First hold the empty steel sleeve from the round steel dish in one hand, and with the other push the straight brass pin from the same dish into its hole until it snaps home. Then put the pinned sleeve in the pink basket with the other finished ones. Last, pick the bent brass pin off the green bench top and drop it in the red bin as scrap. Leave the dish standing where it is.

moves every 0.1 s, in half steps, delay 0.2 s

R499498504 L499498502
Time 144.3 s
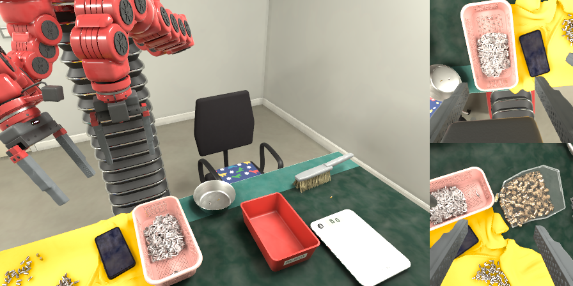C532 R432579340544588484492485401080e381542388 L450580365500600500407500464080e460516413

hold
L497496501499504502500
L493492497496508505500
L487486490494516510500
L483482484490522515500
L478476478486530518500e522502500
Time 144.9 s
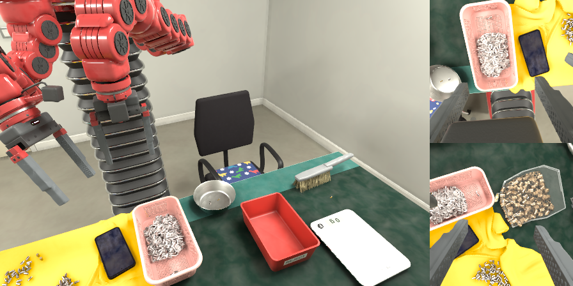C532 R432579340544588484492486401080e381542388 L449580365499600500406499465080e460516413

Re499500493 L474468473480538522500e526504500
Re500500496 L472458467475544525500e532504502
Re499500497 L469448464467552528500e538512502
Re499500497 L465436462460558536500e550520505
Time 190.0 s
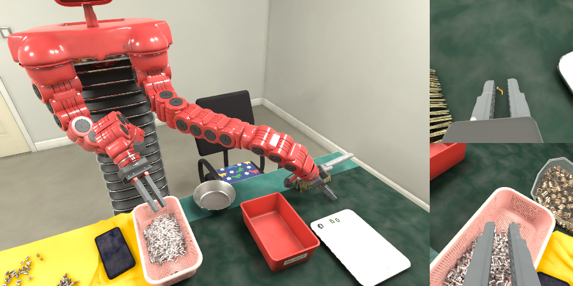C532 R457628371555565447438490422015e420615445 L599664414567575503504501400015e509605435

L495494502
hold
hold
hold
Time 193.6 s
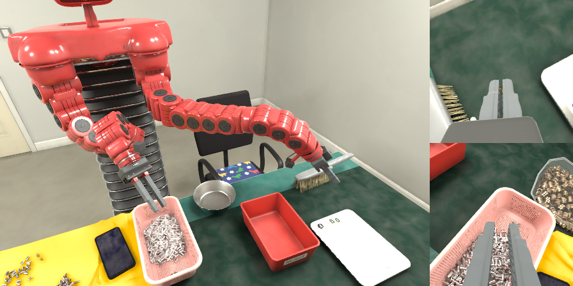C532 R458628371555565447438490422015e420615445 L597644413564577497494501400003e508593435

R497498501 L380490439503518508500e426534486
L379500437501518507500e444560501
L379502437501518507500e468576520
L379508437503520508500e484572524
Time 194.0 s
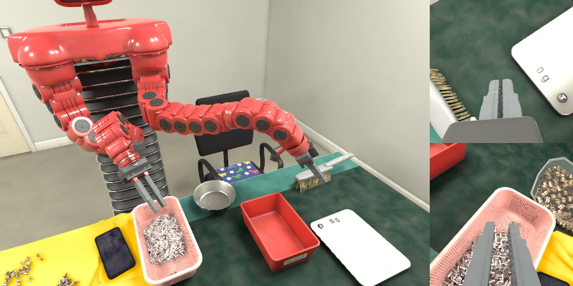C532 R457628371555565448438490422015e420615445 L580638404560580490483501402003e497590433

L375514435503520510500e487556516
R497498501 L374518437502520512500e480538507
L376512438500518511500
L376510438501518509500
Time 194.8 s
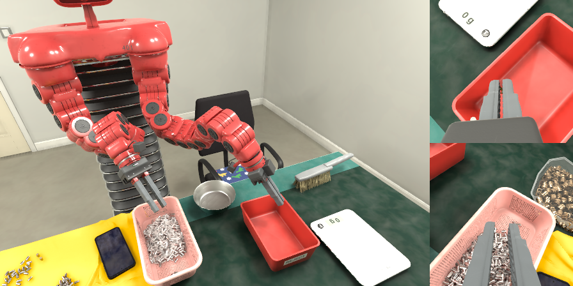C532 R458628371555565447438490422015e420615445 L542640384551583480462500407003e487606437

L464500481
L480498492499502502500
L492498499
hold
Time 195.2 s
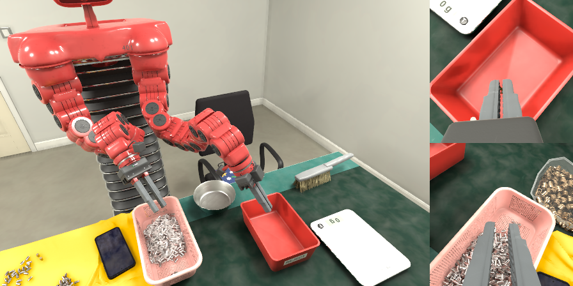C532 R457628371555565447438490422015e420615444 L534641380548585478458500409003e484607434

hold
hold
hold
L499498502
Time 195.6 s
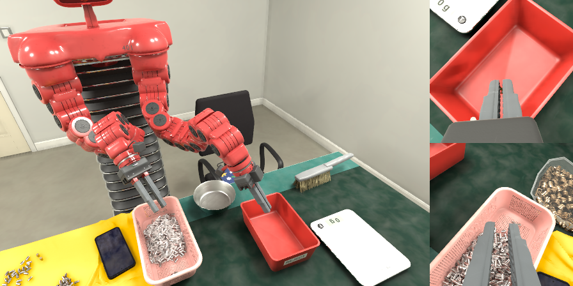C532 R457628371555565447438490422015e420615444 L533641379548585478458500409003e484607434

hold
hold
hold
hold
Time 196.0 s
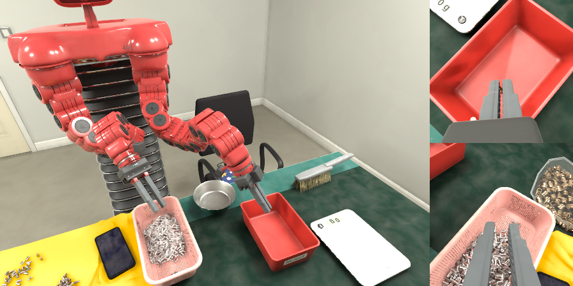C532 R457628371555565447438490422015e420615444 L533641379548585478458500409003e484607434

hold
hold
hold
hold
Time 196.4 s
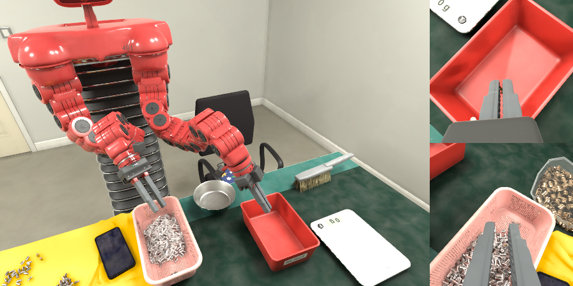C532 R457628371555565447438490422015e420615444 L533641379548585478458500409003e484607434

hold
hold
L499504502e495498502
L499514502
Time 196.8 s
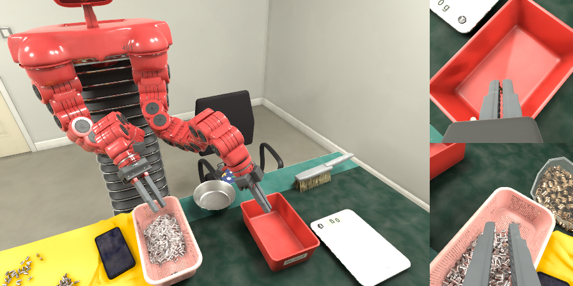C532 R457628371555565447438490422015e420615444 L533641379548585478458500409003e484607434

L499532504
L497546503
L498560506
L498564506
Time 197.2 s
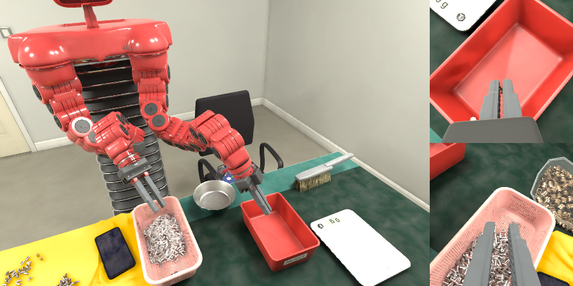C532 R457628371555564447438490422015e420615444 L534644380548585478458500409003e483608435

L498552506
L499536504500502500515
hold
L497508501500500500500
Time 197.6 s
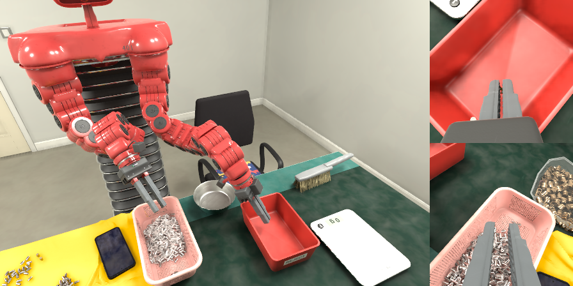C532 R457628371555565447438490422015e420615444 L534654380548585478458500409003e484614437

hold
hold
Le500508494
Le502516490
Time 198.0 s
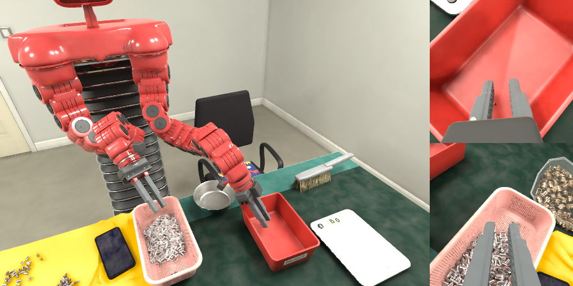C532 R457628371555565447438490422015e420615444 L534656380548585478458500409018e484616438

Re500500496 Le499522487
Re499502497 L499498502e496524483
R497496501 Le492522482
Le488520480
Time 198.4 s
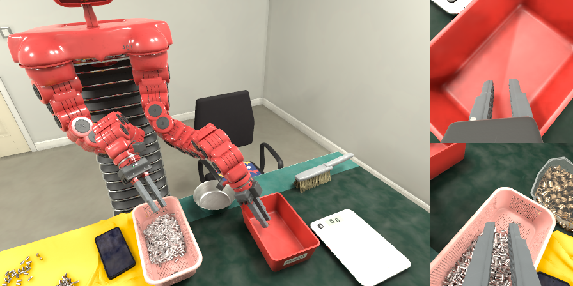C532 R457628371555565447438490422015e420615444 L534656380548585478458500409018e484618437

Le487516480
Le485514479
Le483512478
Le480510479
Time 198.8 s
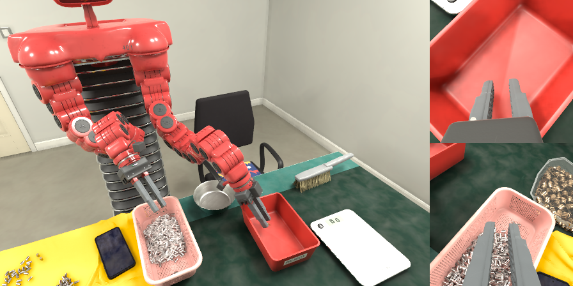C532 R457628371555565447438490422015e420615444 L534656380548585478458500409018e482621434

Le478508478
Le477506478
Le476504480
Le475502481
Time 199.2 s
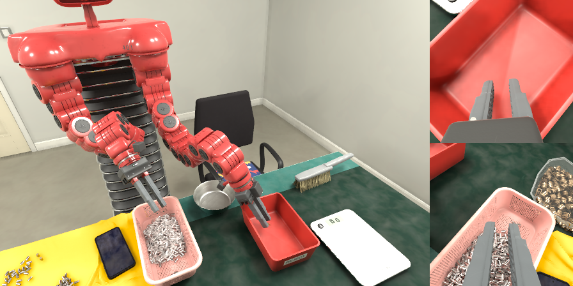C532 R457628371555565447438490422015e420615444 L534656380548585478458500409018e479623431

Le475498481
Le475496481
Le476494484
Le477492487
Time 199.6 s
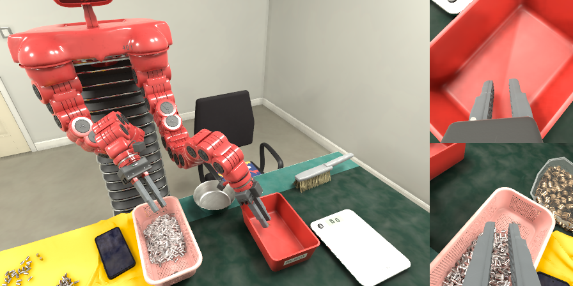C532 R457628371555565447438490422015e420615444 L534656380548585478458500409018e475624428

Le477490488
Le478486489
hold
Le483482495
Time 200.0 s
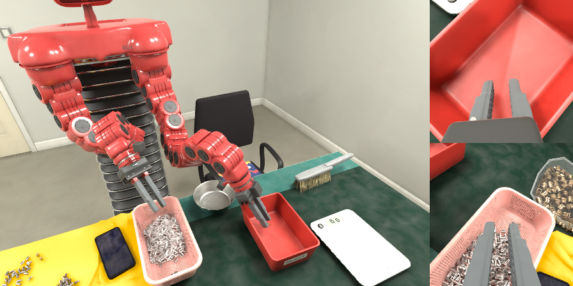C532 R457628371555565447438490422015e420615444 L534656380548585478458500409018e472623426

Le484480498
Le482474501
L497492501
L496484500e492476503
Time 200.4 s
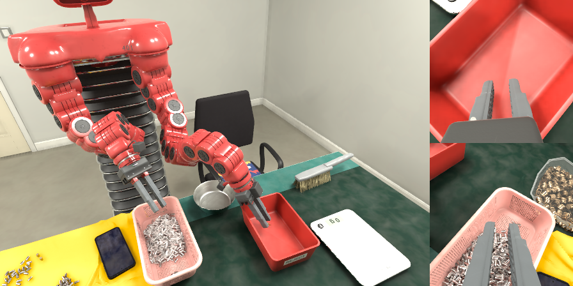C532 R457628371555565447438490422015e420615444 L534657380548585478458500409018e468620425

Re500500500 L495470502e496472500
L490448503e496464494
L486428507e492454493
L477402510
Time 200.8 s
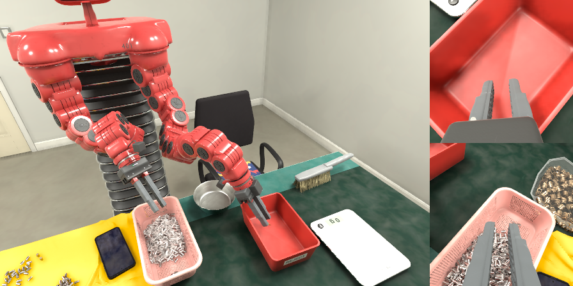C532 R457628371555565448438490422015e419615445 L533654380548585478458500409018e467616425

L468392515
L458398518
L458414518
L468436515
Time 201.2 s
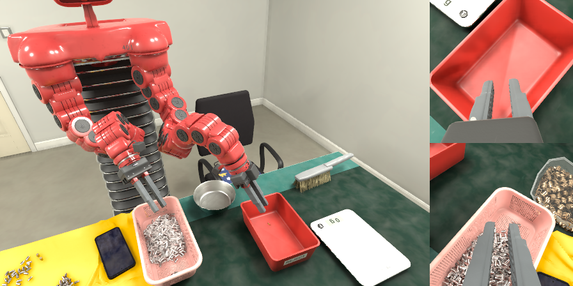C532 R457628371555565447438490422015e420615444 L530640382548585477458499409018e464608424

L476460512
L486478507
hold
hold
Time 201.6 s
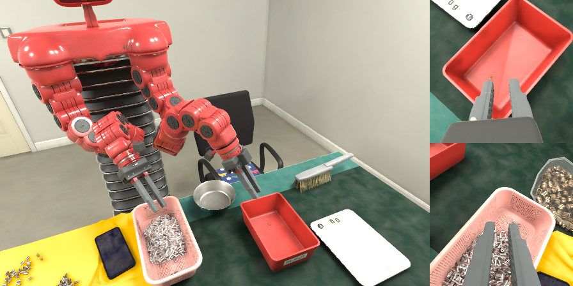C532 R457628371555565447438490422015e420615444 L525630384548585477458499409018e460601422

hold
hold
L497498501
hold
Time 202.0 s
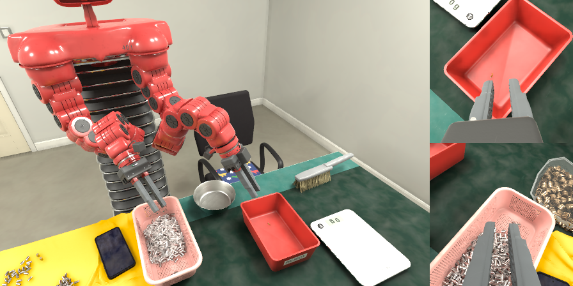C532 R457628371555565447438490422015e420615444 L525629385548585478458500409018e460600421

hold
hold
hold
hold
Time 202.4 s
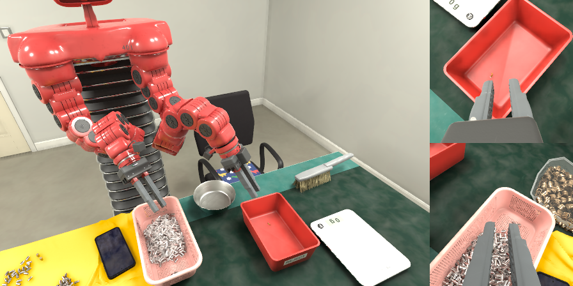C532 R457628371555565447438490422015e420615444 L525629384548585478458500409018e460600421

hold
hold
hold
hold
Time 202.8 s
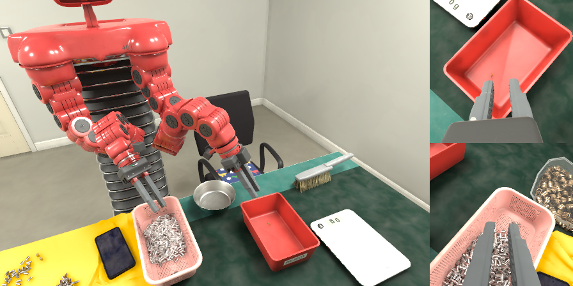C532 R457628371555565447438490422015e420615444 L525629384548585478458500409018e460600421

hold
hold
hold
hold
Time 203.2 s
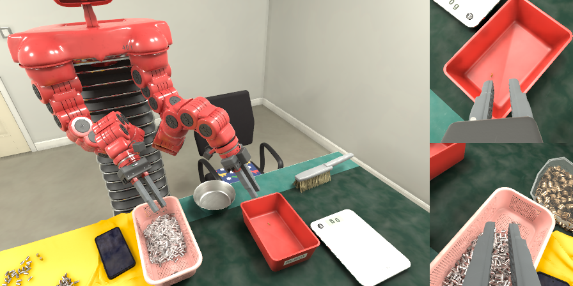C532 R457628371555565447438490422015e420615444 L525629384548585478458500409018e460600421

hold
hold
hold
hold
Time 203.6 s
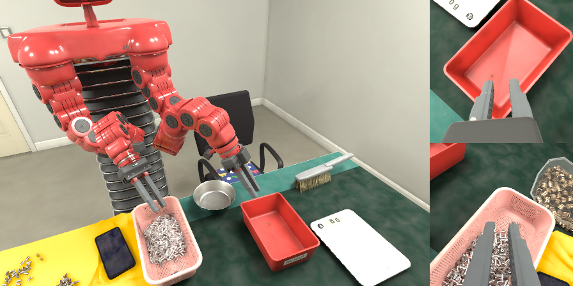C532 R457628371555565447438490422015e420615444 L525629384548585478458500409018e460600421

hold
hold
hold
hold
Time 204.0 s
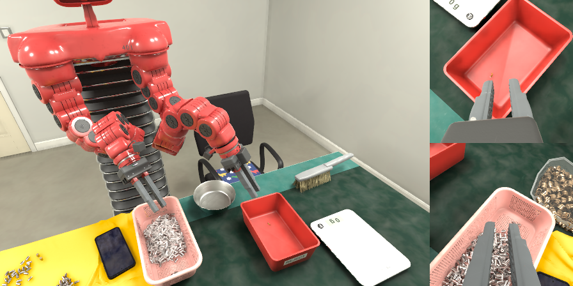C532 R457628371555565447438490422015e420615444 L525629384548585478458500409018e460600421

hold
hold
hold
hold
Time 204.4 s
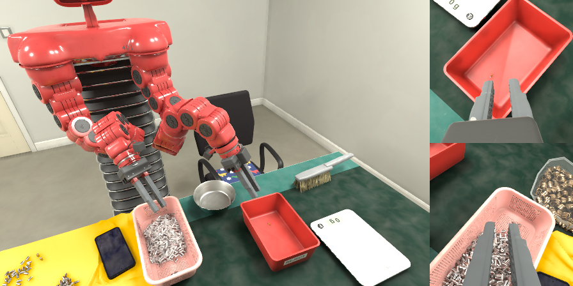C532 R457628371555565447438490422015e420615444 L525629384548585478458500409018e460600421

hold
hold
hold
hold
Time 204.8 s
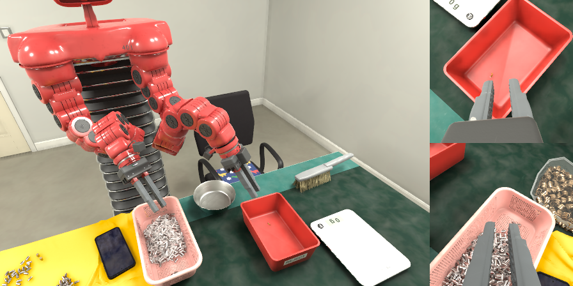C532 R457628371555565447438490422015e420615444 L525629384548585478458500409018e460600421

hold
hold
hold
hold
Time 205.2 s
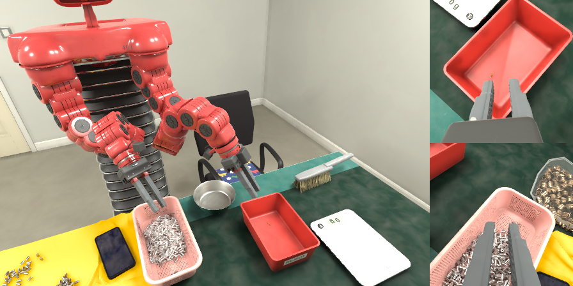C532 R457628371555565447438490422015e420615444 L525629384548585478458500409018e460600421

hold
hold
hold
hold
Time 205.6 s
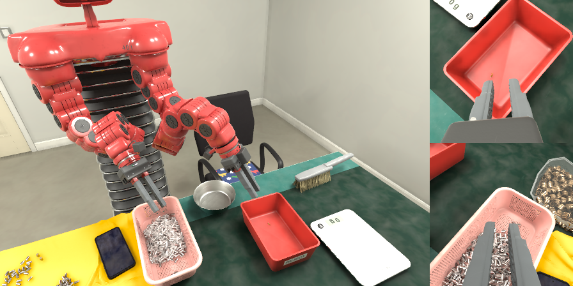C532 R457628371555565447438490422015e420615444 L525629384548585478458500409018e460600421

hold
hold
hold
hold
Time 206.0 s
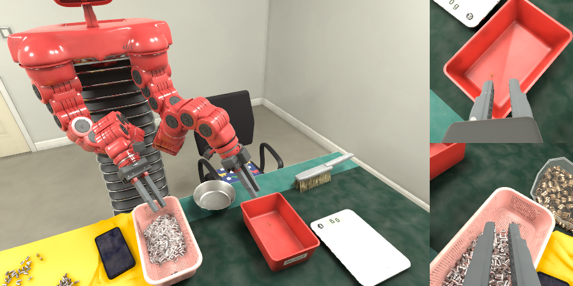C532 R457628371555565447438490422015e420615444 L525629384548585478458500409018e460600421

hold
hold
hold
hold
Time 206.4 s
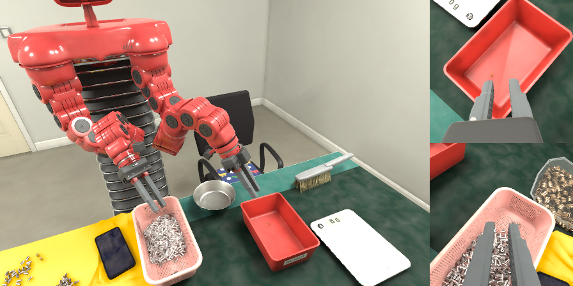C532 R457628371555565447438490422015e420615444 L525629384548585478458500409018e460600421

done
